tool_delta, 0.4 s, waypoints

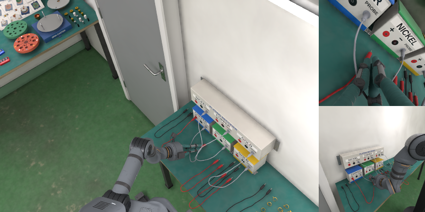R -11 1729 954, 80 48 37, 43 -88 20, 6. Base. Camera 2564, -11 80 59, 99 14 0

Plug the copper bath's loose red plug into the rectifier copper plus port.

R511500500500500501520 B500500500
